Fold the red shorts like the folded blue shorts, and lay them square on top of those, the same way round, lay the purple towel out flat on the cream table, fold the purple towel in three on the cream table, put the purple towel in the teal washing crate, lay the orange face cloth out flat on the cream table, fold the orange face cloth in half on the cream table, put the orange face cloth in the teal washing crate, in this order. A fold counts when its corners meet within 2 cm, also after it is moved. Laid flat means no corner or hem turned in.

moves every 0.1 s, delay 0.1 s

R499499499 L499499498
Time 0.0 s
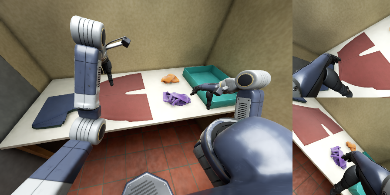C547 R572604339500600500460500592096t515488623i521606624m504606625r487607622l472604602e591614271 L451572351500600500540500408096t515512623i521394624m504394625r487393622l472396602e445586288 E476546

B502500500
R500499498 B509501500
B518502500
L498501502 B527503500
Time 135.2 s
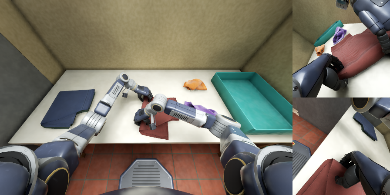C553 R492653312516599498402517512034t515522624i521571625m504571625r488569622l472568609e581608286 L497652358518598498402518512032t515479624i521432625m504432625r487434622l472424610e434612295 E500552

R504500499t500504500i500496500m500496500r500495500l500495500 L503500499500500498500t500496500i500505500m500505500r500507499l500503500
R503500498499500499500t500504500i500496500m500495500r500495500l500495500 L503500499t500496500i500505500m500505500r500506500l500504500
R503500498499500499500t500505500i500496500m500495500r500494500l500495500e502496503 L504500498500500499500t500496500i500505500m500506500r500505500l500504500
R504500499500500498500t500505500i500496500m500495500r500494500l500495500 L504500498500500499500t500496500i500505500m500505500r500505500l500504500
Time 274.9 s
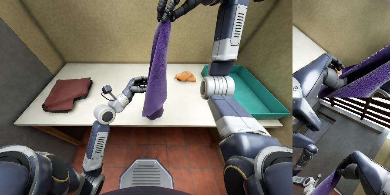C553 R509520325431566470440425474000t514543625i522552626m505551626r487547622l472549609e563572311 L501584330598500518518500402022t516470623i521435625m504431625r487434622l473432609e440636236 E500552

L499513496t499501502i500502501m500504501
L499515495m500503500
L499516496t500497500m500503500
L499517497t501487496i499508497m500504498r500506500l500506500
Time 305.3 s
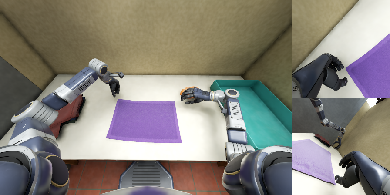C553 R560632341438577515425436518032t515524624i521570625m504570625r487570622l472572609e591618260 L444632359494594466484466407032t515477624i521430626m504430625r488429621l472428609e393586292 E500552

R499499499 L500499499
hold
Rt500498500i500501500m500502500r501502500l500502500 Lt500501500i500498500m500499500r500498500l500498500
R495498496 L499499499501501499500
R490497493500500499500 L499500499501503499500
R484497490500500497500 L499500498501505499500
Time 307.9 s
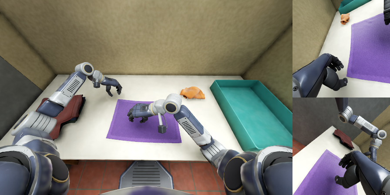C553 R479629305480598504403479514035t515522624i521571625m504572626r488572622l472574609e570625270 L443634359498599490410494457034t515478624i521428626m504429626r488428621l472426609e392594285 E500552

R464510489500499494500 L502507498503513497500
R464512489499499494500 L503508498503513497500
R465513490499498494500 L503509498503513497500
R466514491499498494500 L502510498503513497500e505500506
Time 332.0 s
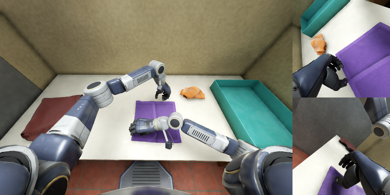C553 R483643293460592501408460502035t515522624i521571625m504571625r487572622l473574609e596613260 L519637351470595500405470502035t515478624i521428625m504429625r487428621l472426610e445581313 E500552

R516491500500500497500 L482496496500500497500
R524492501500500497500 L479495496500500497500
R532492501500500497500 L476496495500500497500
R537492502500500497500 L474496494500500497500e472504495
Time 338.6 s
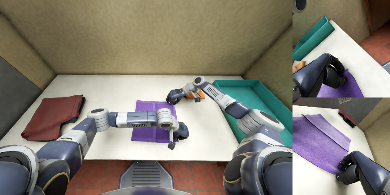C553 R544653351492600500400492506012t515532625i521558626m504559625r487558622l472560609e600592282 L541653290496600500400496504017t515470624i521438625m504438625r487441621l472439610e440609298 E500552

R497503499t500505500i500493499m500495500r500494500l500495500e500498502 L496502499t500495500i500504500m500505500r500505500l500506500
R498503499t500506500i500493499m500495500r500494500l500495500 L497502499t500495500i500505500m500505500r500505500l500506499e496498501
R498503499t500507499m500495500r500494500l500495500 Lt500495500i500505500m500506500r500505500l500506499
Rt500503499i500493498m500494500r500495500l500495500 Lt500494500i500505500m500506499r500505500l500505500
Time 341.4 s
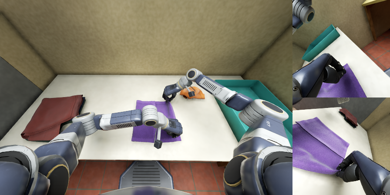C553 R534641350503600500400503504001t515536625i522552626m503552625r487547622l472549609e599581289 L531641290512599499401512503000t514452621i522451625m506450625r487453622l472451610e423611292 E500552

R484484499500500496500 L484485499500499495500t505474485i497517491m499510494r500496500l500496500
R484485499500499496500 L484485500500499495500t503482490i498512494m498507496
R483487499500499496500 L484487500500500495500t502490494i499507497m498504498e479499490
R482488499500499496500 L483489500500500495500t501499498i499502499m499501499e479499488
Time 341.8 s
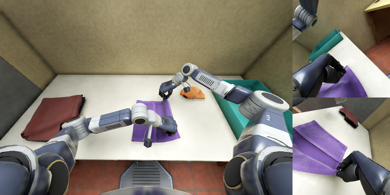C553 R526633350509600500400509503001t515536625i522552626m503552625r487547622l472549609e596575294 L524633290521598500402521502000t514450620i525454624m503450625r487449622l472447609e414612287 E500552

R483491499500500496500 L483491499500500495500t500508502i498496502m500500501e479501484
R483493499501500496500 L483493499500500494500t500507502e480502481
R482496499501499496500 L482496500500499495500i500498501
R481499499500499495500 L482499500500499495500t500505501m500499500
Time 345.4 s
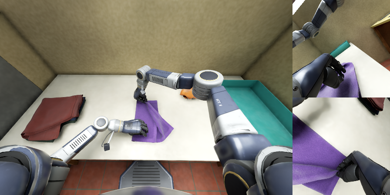C553 R493646352548588499412548502001t515536626i522551626m503551625r487547622l472549609e554569313 L494645293555584499416555499013t510468622i523441627m504441626r487439623l471439610e392616241 E500552

L511492501498495505500t502515501i499484499r501490499l501486499
L513491502498493506500i499492499m500490499r500493499l501492499e494494520
L517490503498492507500t502501501l501495499e496495525
L520489504498491508500t502500501e504500527
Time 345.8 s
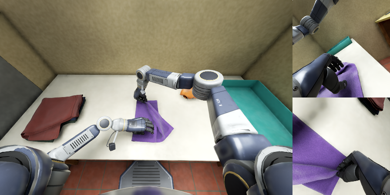C553 R493646352548588499412548502001t515536626i522551626m503551625r487547622l472549609e554569313 L499641295547588501412547489043t512483623i521425626m504426625r487426622l472424610e390614249 E500552

L521490505497490509500t502499501
L522491505497489508500
L522494506497489508500i500500499
L521496506497489509500t501499500
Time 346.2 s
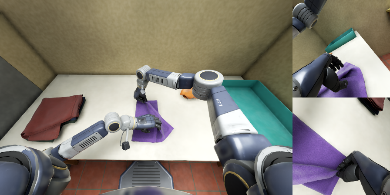C553 R493646352548588499412548502001t515536626i522551626m503551625r487547622l472549609e554569313 L508638297535594503410534473042t513482624i521425626m504425625r487425622l472422609e400620258 E500552

L521498507497489509500
L521500507497489509500t501499501
L520502507497490509500
L520503507497490509500
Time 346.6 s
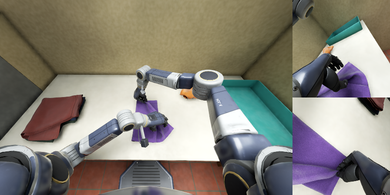C553 R493646352548588499412548502001t515536626i522551626m503551625r487547622l472549609e554569313 L517638301520598503412520457042t514482624i521425625m504425625r487425622l472422609e417627266 E500552

L521503507497490509500
L522504507498490509500
L521505507498490508500
L519505506498491506500
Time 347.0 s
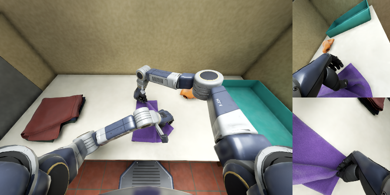C553 R493646352548588499412548502001t515536626i522551626m503551625r487547622l472549609e553569313 L525640304506600500418505443041t514481625i521425625m504425625r487425622l472422609e430624279 E500552

L516505505498493505500
L513505504498495505500
L509504504499496504500
L507503502500497503500
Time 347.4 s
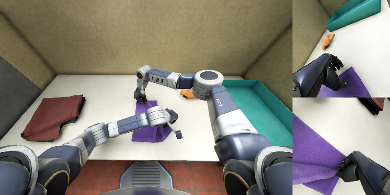C553 R493646352548588499412548502001t515536626i522551626m503551625r487547622l472549609e553569313 L531643307499600497423497436041t514481625i521425625m504425625r487425622l472422609e439620286 E500552

L504502501500498502500
hold
L500500499
hold
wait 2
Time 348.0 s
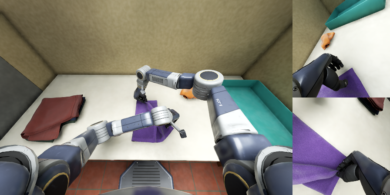C553 R493646352548588499412548502001t515536626i522551626m503551625r487547622l472549609e553569313 L532643307497600497425496434041t514481625i521425625m504425625r487425622l472422609e441619287 E500552

hold
L499500499
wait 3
L500503499
L500507499
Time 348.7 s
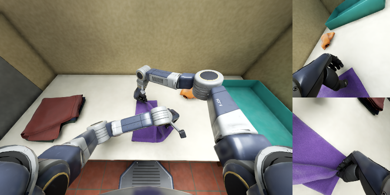C553 R493646352548588499412548502001t515536626i522551626m503551625r487547622l472549609e553569313 L532644307497600497425496434041t514481625i521425625m504425625r487425622l472422609e440620287 E500552

L499511499
L499513499
L499514499
L500514498e496503495
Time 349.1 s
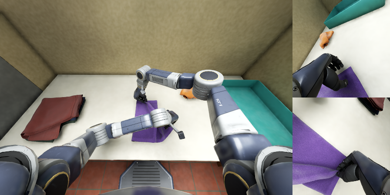C553 R493646352548588499412548502001t515536626i522551626m503551625r487547622l472549609e553569313 L532649307497600497425496434041t514481625i521425625m504425625r487425622l472422609e439622284 E500552

L500512498e496502497
L499508499
L500504499
L500502499
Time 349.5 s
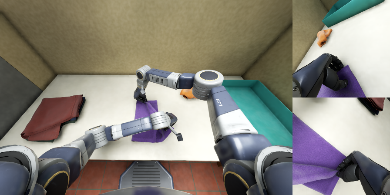C553 R493646352548588499412548502001t515536626i522551626m503551625r487547622l472549609e553569313 L532653307497600497425496434041t515481625i521425625m504425625r487425622l472422609e438623283 E500552

hold
Lt501500499
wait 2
L499501498t500496500i500503500m500504500r500504500l500505500
L498501498i500504500m500505500r500505500l500506500
L498501497r500505500
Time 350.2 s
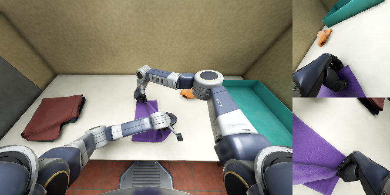C553 R493646352548588499412548502001t515536626i522551626m503551625r487547622l472549609e553569313 L531653307497600498425496434039t515481624i521426625m504427625r487427622l472425609e438623282 E500552

L498501497t500496500i500504500m500505500r500505500l500505500
L498501497i500504500m500505500r500505500l500505500
L497501497t500497500i500504500m500505500r500505500l500505500
L497501497t500497500i500504500m500505500r500505500l500505500
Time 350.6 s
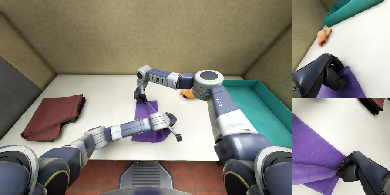C553 R493646352548588499412548502001t515536626i522551626m503551625r487547622l472549609e553569313 L531653306497600498425496434029t515476624i521431625m504433625r487433622l472432609e437623282 E500552

L498501497t500497500i500504500m500505500r500505500l500505500
L498501497t500497500i500504500m500505500r500505500l500505500
L498501497t500497500i500504500m500505500r500505500l500505500
L498501497t500497501i500504500m500505500r500505500l500505500
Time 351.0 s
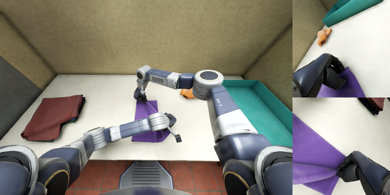C553 R493646352548588499412548502001t515536626i522551626m503551625r487547622l472549609e553569313 L530653305497600497425496434020t515472624i521436625m504439625r487439622l472438609e436624281 E500552

L498501497t500497501i500504500m500505500r500506500l501505500
L498501497t500497501i500505500m500506500r500506500l501505500
L497502497t500495500i500505500m500506500r500506500l500505500
Lt500494500i500505500m500507499r500506500l500505500
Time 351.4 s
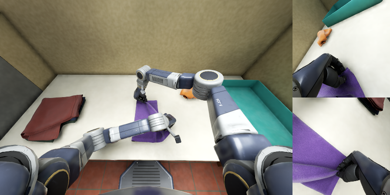C553 R493646352548588499412548502001t515536626i522551626m503551625r487547622l472549609e553569313 L529653305497600497425496434012t515469625i521441625m504444626r487446622l473444609e436624280 E500552

L499502498t500494500i500505500m500507499r500506500l500505500
Lt500498500i500506500m500503499l500505500
Li500507499
Li499508499
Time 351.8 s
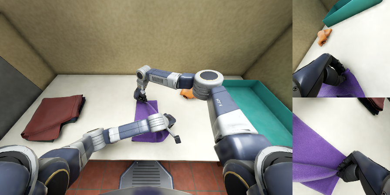C553 R493646352548588499412548502001t515536626i522551626m503551625r487547622l472549609e553569313 L529653305497600498425497434009t515468626i522444627m503445627r487452622l472450609e436624280 E500552

Li499508498
Lt501494499i500504499m501504498
Lt502480493i499509496m501508496
Lt504466486i498516493m501512495
Lt506457478i498521489m501514493
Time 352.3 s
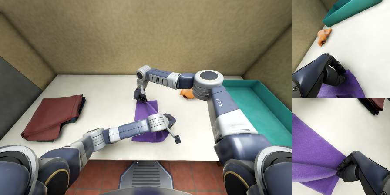C553 R493646352548588499412548502001t515536626i522551626m503551625r487547622l472549609e553569313 L529653304497600497425496434005t515467625i521449626m504446626r487453622l472451609e436624280 E500552

hold
hold
Lm500513493
Li498522489
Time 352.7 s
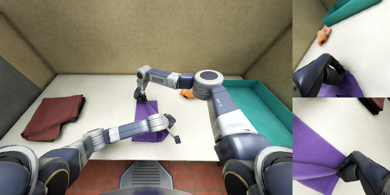C553 R493646352548588499412548502001t515536626i522551626m503551625r487547622l472549609e553569313 L529653304497600497425496434000t513463624i521448626m506447626r487453622l472451609e436624280 E500552

L499500499
L498498498500502499500
L497494496501504499500
L496490494501505499500
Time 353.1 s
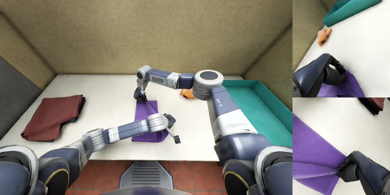C553 R493646352548588499412548502001t515536626i522551626m503551625r487547622l472549609e553569313 L528652304498600498423497436000t514463624i522449626m509447626r487453622l472451609e435624279 E500552

L495489494501505499500t506461479
L495488494501505498500
L496490495501504499500
L497493496501503499500
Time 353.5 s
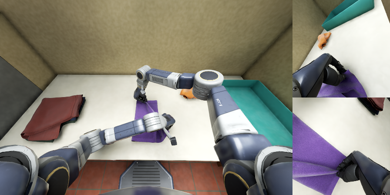C553 R493646352548588499412548502001t515536626i522551626m503551625r487547622l472549609e554569313 L526648302500600500419500441000t514463624i522448626m509447626r487453622l472451609e432625279 E500552

L499496497500502500500
L500498498
hold
hold
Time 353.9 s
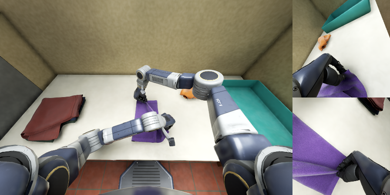C553 R493646352548588499412548502001t515536626i522551626m503551625r487547622l472549609e554569313 L526646301500600500418500443000t514463624i522448626m509447626r487453622l472451609e432624279 E500552

R501498499 L499499498500501499500
R503495499500500501500 L498497498501503498500
R504493499500500502500 L498495497501504498500
R506492498501500503500 L497494496501505498500
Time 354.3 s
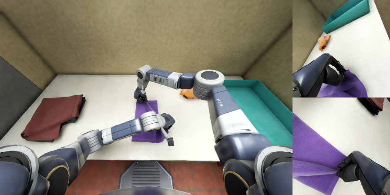C553 R494645352547588499412547502001t515536626i522551626m503551625r487547622l472549609e556569313 L525645301502600500416502446000t514463624i522448626m509447626r487453622l472451609e430625278 E500552

R508490498501500504500 L496493496501507497500e489499498
R509488498500500505500 L495492495501508496500e487499497
R511486498499500505500 L494491494501510495500
R513486498500500506500 L493490493501511495500
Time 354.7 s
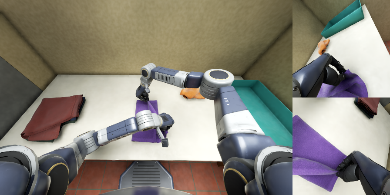C553 R497640351541591499409541502000t515536626i522551626m503551625r487547622l472549609e564567311 L523642299507600501411507455000t514463624i522448626m509447626r487453622l472451609e425625276 E500552

R514487499500500506500 L493490493502511495500
R515487499500500506500 L493490493502512495500
R515488499500500507500e522498493 L493490493501512495500
R515490499500500507500 L492490493501511494500
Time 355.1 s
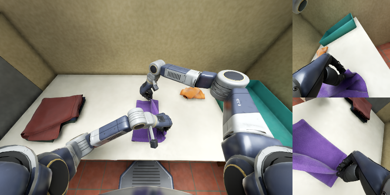C553 R504634351530595500405530502000t515536625i522552626m503552625r487547622l472549609e575566308 L520637296517599502405516474000t515463624i522448626m509447626r487453622l472451609e419624273 E500552

R516491499500500506500 L492490493502511494500
R516491498500500506500 L492491493502511495500
R515492498499500505500 L493492493501510496500
R514494499499500505500m502489494 L494493494501509496500e489494500
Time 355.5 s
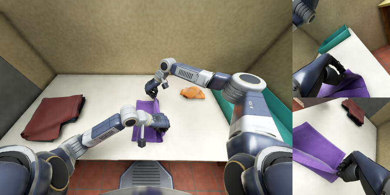C553 R510631351522598500402522502000t515536625i522552626m503552625r487547622l472549609e584568304 L517633294524597501404524489000t515463624i522448626m509447627r487453622l472451609e413623271 E500552

R512495500500500504500 L495494494501508497500e490494500
R510497499500500503500 L496495495501506497500e493496499
R507497499500500502500 L497497496500504498500
R505498499500500502500 L497498497500503499500
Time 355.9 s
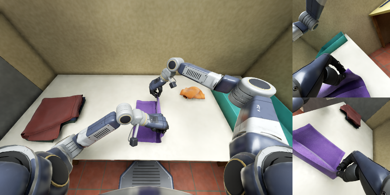C553 R515629351516599499401516502000t515537625i522552626m506552625r487547622l472549609e588569301 L516631292529596500404529499000t515463624i522448626m509447627r487453622l472451609e410621271 E500552

L498499498500502499500
hold
hold
R500499499
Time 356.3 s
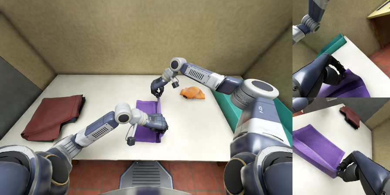C553 R516629351515599499401515502000t516537625i522552626m506552625r487547622l472549609e589570300 L515631292530595499405530501000t515463624i522448626m509447627r487453622l472451609e409621270 E500552

L500499498
R499498499500500499500 L499498498
R497496499 L497496499
R494495500501500498500 L495494499500500498500
R492494500501500497500 L493493499
